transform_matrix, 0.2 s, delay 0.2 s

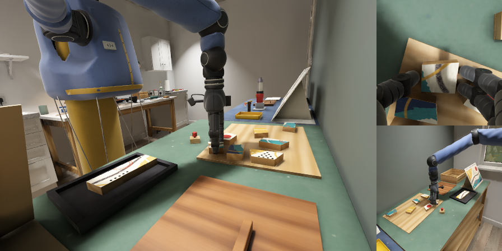R 768 -241 38, -1 0 -100, -24 97 0, 62, tips 0 -43 177, 15 41 178, -15 41 178. Camera 929 -769 242, -43 87 -25, 90 42 -7
matrix: -0.970 -0.242 -0.006 0.768 -0.242 0.970 0.003 -0.241 0.005 0.004 -1.000 0.038; gripper: 0.062; thumb: 0.000 -0.043 0.177; index: 0.015 0.041 0.178; middle: -0.015 0.041 0.178

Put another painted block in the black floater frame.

gripper: 0.039; thumb: 0.000 -0.036 0.177; index: 0.015 0.035 0.178; middle: -0.015 0.035 0.178
